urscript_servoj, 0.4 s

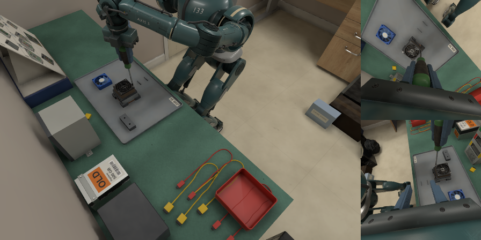R joints 120 51 -99 107 -41 62 -40, 415 -78 231, 0 70 -71, 100 0 1, 47. L joints 115 18 -88 72 109 -105 -94, 498 74 228, 1 0 -100, -48 87 -1, 29. Torso joints 248. Base. Camera 769 726 778, -36 -45 -82, -77 64 -1
servoj([2.0996, 0.8948, -1.7292, 1.8659, -0.7197, 1.0782, -0.6901]) # right
rq_move(145) # right
servoj([1.9985, 0.3115, -1.5420, 1.2515, 1.9109, -1.8343, -1.6432]) # left
rq_move(188) # left
set_torso([0.248])
set_base([0.000, 0.000, 0.0000])

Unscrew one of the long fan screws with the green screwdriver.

servoj([1.9837, 0.3182, -1.5301, 1.2677, 1.8947, -1.8317, -2.1806]) # left
rq_move(254) # left
